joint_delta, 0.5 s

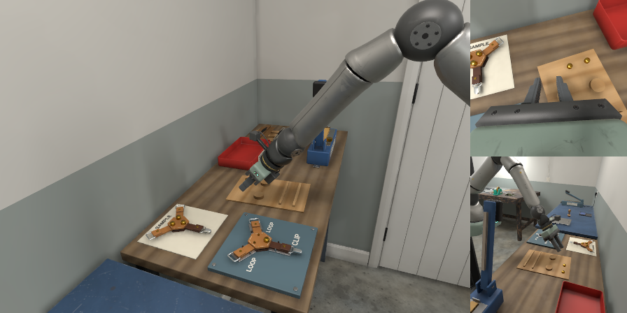R joints 1 43 -10 99 -52 -5 -123, 714 -104 64, 64 -11 -76, -17 -98 0, 31. Torso joints 542. Base. Camera 409 617 516, 39 -82 -41, -91 -41 -5

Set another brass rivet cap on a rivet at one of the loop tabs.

R704580708373398585454500 B500500500
